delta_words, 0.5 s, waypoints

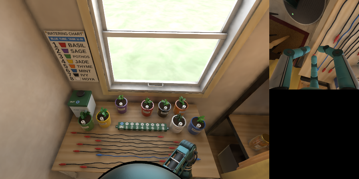R 243 878 130, 0 100 0, 11 0 99, 27, tips 0 -22 152, 19 11 153, -19 11 153. Base. Head 6 48. Camera 978, 0 75 66, 100 0 0

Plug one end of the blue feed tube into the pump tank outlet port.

R right 1 near 1 tipaway 0 open 1t500500501i500500500m500501500 B502500539
